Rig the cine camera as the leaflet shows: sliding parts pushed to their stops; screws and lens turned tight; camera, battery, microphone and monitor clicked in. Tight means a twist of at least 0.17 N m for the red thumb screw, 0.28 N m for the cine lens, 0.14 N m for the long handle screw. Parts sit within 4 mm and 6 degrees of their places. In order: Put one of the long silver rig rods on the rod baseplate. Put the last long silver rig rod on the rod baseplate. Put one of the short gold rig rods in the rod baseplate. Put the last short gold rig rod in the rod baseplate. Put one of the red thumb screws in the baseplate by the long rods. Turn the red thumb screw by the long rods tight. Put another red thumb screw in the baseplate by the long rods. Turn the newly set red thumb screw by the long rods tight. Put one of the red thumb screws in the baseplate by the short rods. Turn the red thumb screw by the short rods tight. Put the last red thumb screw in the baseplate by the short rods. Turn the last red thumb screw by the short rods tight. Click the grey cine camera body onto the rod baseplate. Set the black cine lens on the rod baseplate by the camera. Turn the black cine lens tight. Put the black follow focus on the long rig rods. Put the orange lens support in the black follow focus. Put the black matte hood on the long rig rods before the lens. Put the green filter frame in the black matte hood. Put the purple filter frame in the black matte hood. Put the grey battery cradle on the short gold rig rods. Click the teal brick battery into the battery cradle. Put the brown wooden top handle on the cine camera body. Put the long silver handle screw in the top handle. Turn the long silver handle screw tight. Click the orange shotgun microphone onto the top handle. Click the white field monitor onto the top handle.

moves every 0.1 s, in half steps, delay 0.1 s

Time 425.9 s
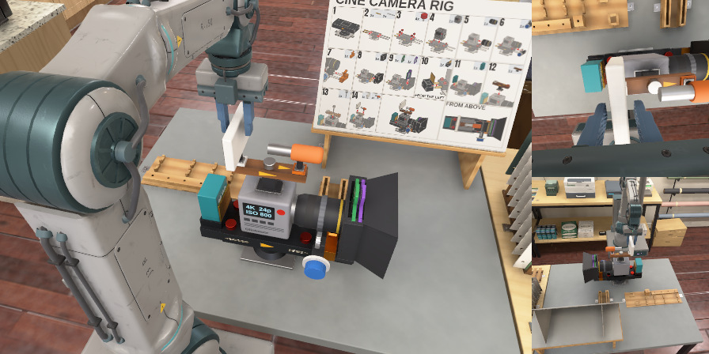C544 R478607396499600500597501477034e453544311

R502452499500506500500
R504448499500512500500
R514454498500526500500
R525468495500544500504
R535482491500562500500
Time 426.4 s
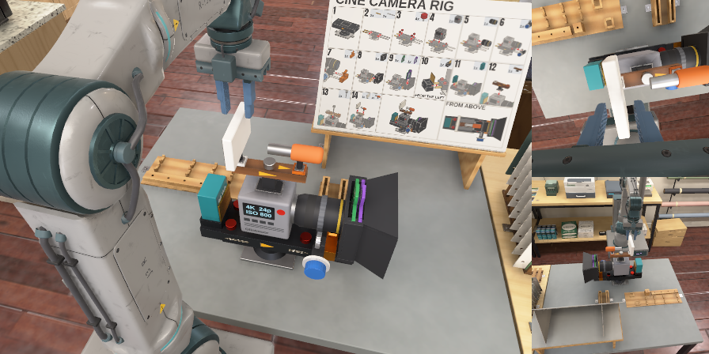C544 R481596395499600500591501460036e454544311

R539494490500572500509
R542506490500576500500
R542516490500578500500
R541524489500578500500
R539530490500578500500
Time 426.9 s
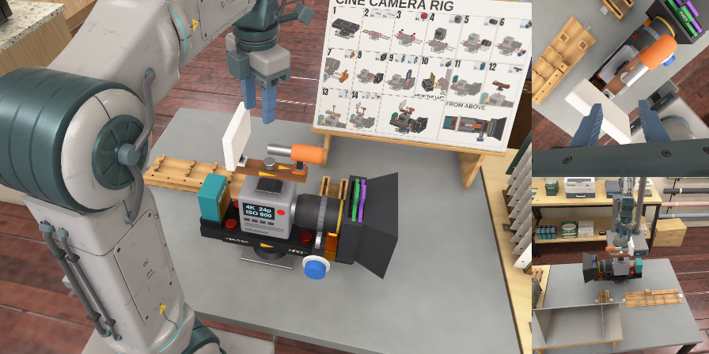C544 R491598393499600500548501412045e455544312

R536536493500578500500
R532542494499576498500
R526542493500566497500
R520542493502556499500
R513534497502540499500
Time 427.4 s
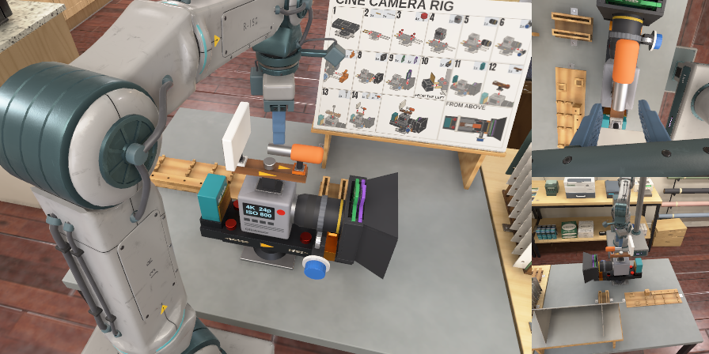C544 R498608391500600500489500401045e457544313

R507524499500526500500
R503512500500514500500
hold
hold
R500500500
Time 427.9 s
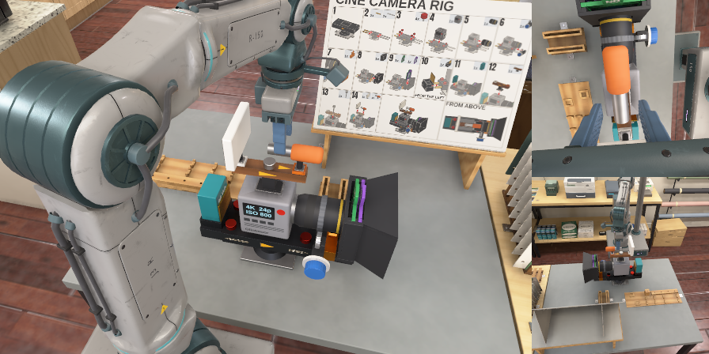C544 R499612391500600500476500403045e457544313

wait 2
R502512499
R500526500
R500542500
R500548500
R499554498
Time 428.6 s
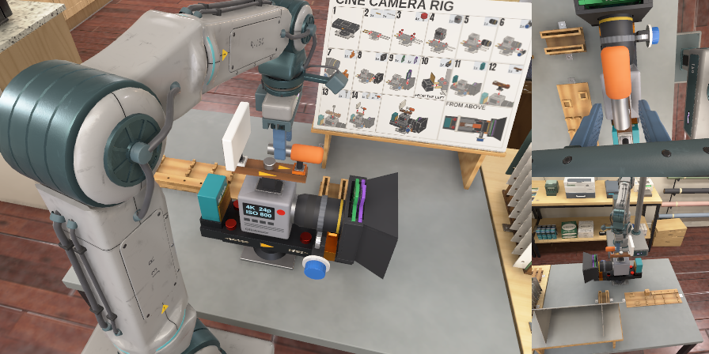C544 R499618391500600500476500403045e458544314

R499554498500500500491
R500550500
R501542502
R500530500
R500518500
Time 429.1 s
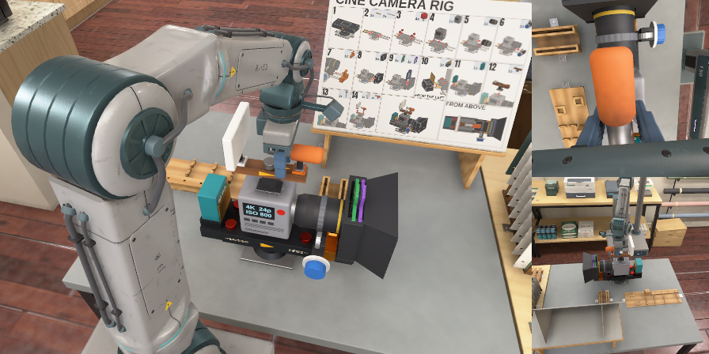C544 R499630391500600500476500403036e460544316

R500508500
R500504500
hold
hold
hold
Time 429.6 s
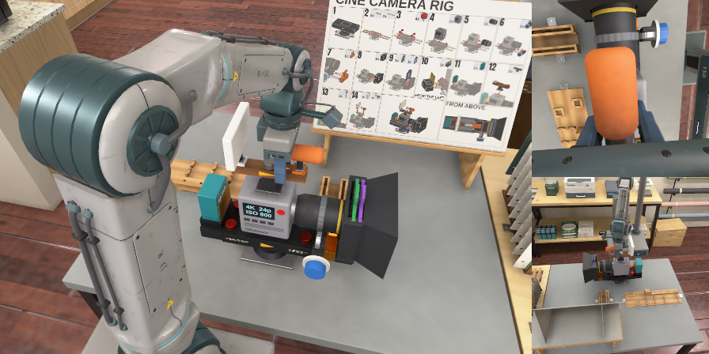C544 R499632391500600500476500403036e460544317

R500498500500500500497
hold
R500500500500500500497
hold
R500500500500500500497
hold
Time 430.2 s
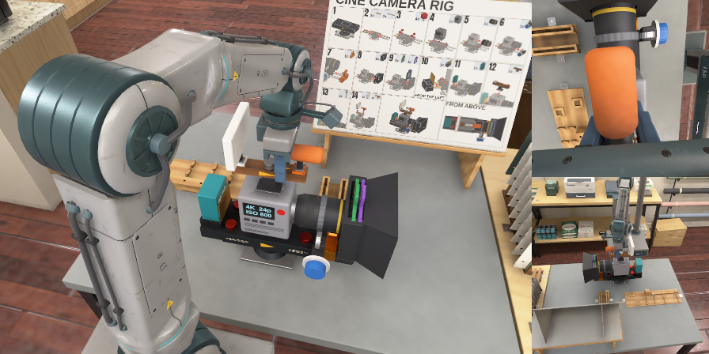C544 R499632391500600500476500403028e460544317

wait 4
R500500500500500500490
R500500500500500500490
R500500500500500500490
hold
hold
R500496500
R500492500
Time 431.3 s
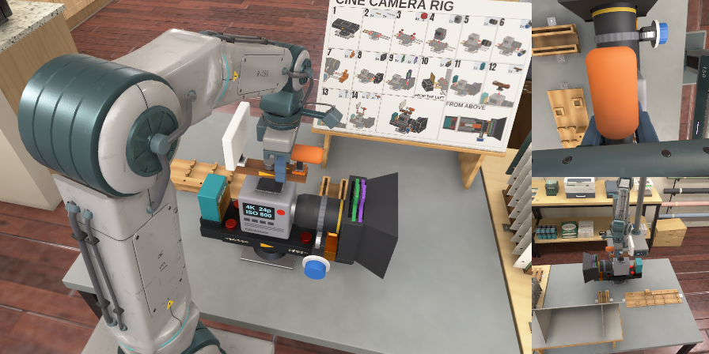C544 R499632391500600500476500403028e460544316

R500488500
R500484500
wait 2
R500494500
R499502498
R499510498
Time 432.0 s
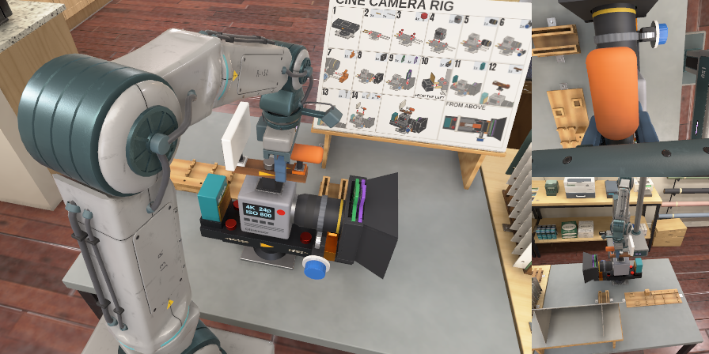C544 R499631391500600500476500403028e460544317

R497516500
hold
hold
R497508500
R497502500
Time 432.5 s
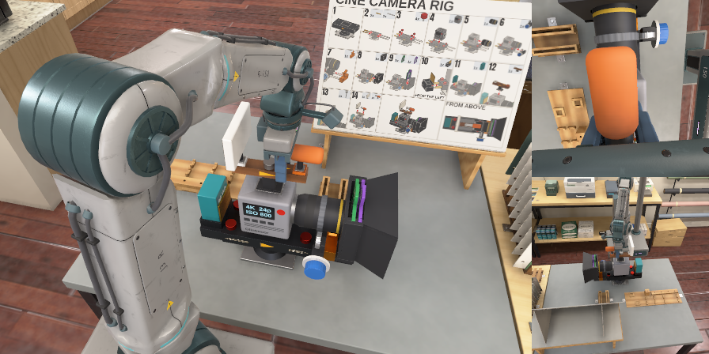C544 R499632391500600501476501403028e460544317

R497500500
hold
hold
hold
R500500500500500500517
hold
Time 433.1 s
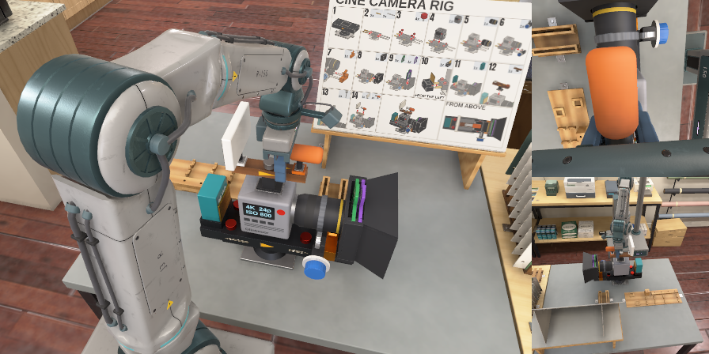C544 R499632391501600500476501403030e460544316

R502500499
hold
hold
hold
R500488500
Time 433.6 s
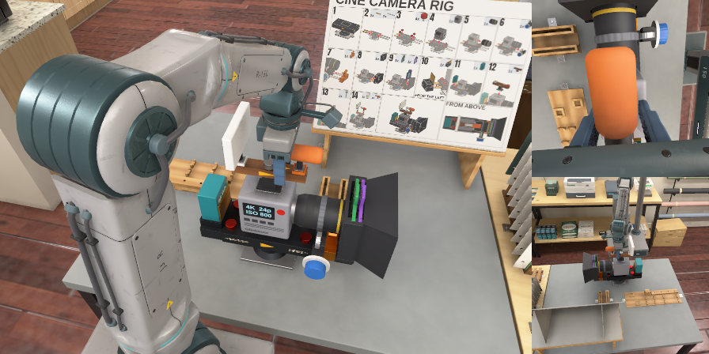C544 R499632391501600500476501403045e460544316

R500474500
R500458500
R500448500
R500442500
R500440500
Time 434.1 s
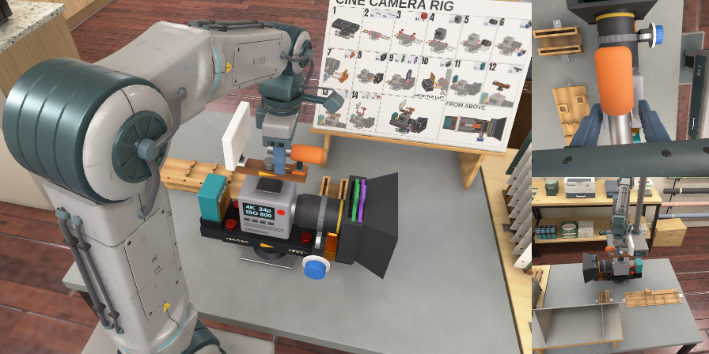C544 R499621391501600501476501403045e458544314

R500438500
R501436502
R501432502
R500430500
R500438500
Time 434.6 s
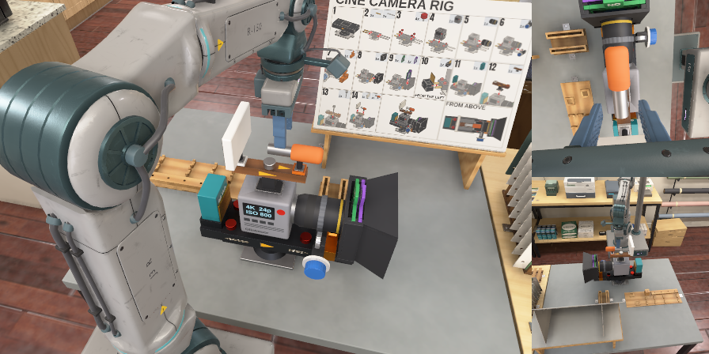C544 R499604391501600501476501403045e457544313

R500452500
R500472500
hold
hold
hold
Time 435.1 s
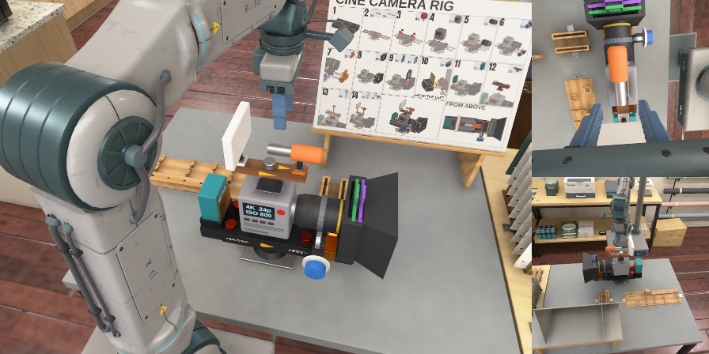C544 R499598391501600501476501403045e457544313

hold
hold
hold
hold
hold
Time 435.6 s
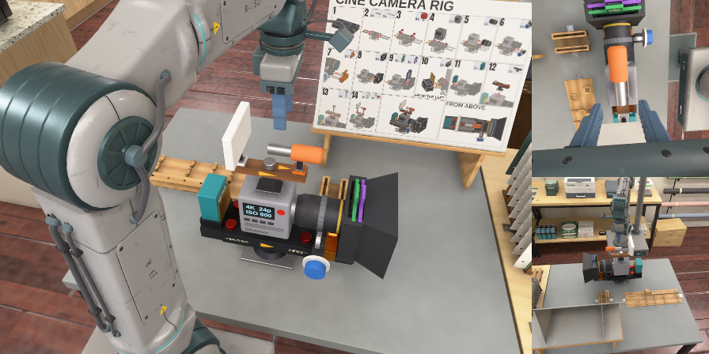C544 R499598391501600500476501403045e457544313

hold
hold
hold
hold
hold
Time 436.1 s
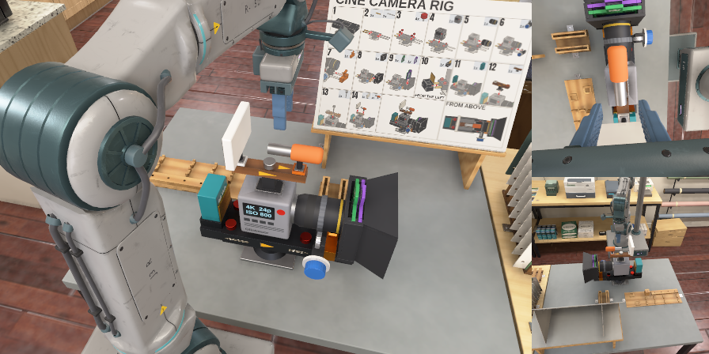C544 R499598391501600500476501403045e457544313

done
